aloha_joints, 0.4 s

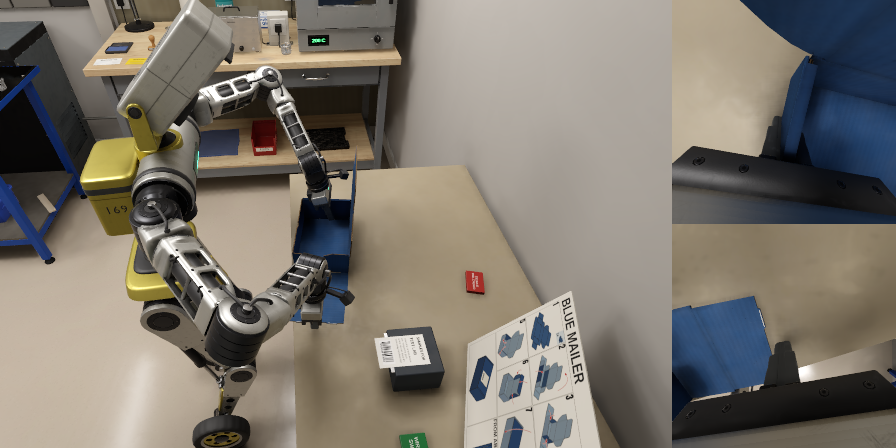R joints 88 64 -117 121 73 -66 74, 340 -267 30, 0 0 -100, -23 -97 0, 0. L joints 93 36 -125 105 64 -50 69, 456 145 19, 28 -7 -96, -24 -97 0, 9. Torso joints 442. Base. Camera 276 -885 945, 14 72 -68, 98 -19 0
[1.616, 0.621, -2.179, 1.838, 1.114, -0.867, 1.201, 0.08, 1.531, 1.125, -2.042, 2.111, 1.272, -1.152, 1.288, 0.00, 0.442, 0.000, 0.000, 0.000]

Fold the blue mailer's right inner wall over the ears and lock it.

[1.604, 0.622, -2.183, 1.838, 1.075, -0.858, 1.225, 0.00, 1.549, 1.123, -2.070, 2.100, 1.282, -1.135, 1.275, 0.00, 0.442, 0.000, 0.000, 0.000]
